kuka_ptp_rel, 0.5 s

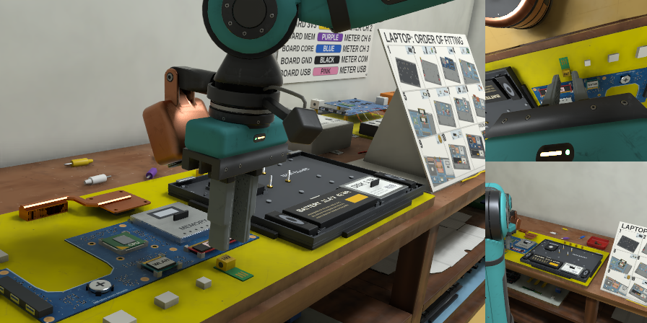R joints -20 -8 119 0 69 34, 526 165 857, 0 0 -100, 25 97 0, 23. Camera 317 675 1086, 36 -90 -27, -91 -39 10

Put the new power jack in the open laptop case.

PTP_REL {A1 0.00, A2 0.61, A3 1.45, A4 0.00, A5 -1.99, A6 0.52}
